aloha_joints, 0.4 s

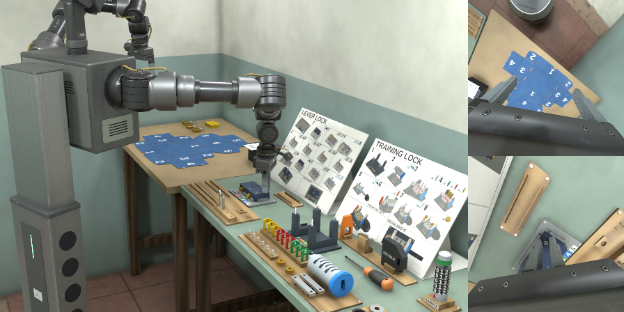R joints 89 47 -115 92 -65 -2 24, 516 -386 849, 0 0 -100, -93 -37 0, 15. L joints 131 28 -128 90 -74 35 145, 561 293 1158, 0 0 -100, 0 100 0, 110. Torso joints 767. Base. Camera -1047 -1542 1609, 73 61 -31, 64 -77 0
[2.279, 0.483, -2.229, 1.562, -1.297, 0.617, 2.528, 1.00, 1.554, 0.818, -2.001, 1.611, -1.127, -0.028, 0.413, 0.13, 0.767, 0.000, 0.000, 0.000]

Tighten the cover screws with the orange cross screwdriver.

[2.278, 0.482, -2.229, 1.562, -1.297, 0.617, 2.528, 1.00, 1.620, 0.792, -2.125, 1.623, -1.052, 0.011, -0.458, 0.13, 0.768, 0.000, 0.000, 0.000]
